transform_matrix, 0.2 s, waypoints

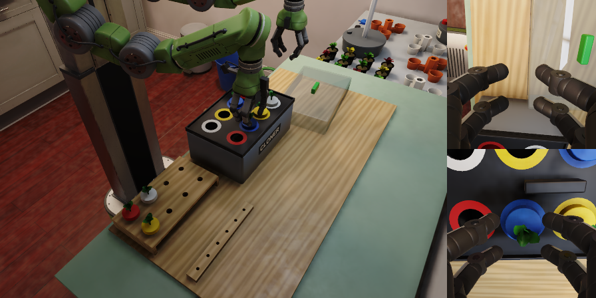R 551 -11 172, 0 0 -100, 1 100 0, 40, tips 19 -28 147, 18 28 147, -18 28 147, -18 -28 147. L 502 312 199, 0 0 -100, 100 8 0, 25, tips 19 20 146, 18 -20 146, -18 -21 146, -18 21 146. Base. Camera 934 -642 774, -43 56 -71, 82 58 -3
right matrix: -1.000 0.008 0.004 0.551 0.008 1.000 0.001 -0.011 -0.004 0.001 -1.000 0.172; gripper: 0.040; thumb: 0.019 -0.028 0.147; index: 0.018 0.028 0.147; middle: -0.018 0.028 0.147; ring: -0.018 -0.028 0.147
left matrix: -0.082 0.997 -0.004 0.502 0.997 0.082 -0.001 0.312 -0.001 -0.004 -1.000 0.199; gripper: 0.025; thumb: 0.019 0.020 0.146; index: 0.018 -0.020 0.146; middle: -0.018 -0.021 0.146; ring: -0.018 0.021 0.146
base: 0.000 0.000 0.000

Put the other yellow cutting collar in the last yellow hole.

right matrix: -1.000 0.008 0.000 0.547 0.008 1.000 -0.001 -0.044 0.000 -0.001 -1.000 0.199; index: 0.018 0.029 0.147
left matrix: -0.082 0.997 -0.004 0.502 0.997 0.082 0.000 0.312 0.000 -0.004 -1.000 0.199; index: 0.018 -0.021 0.146
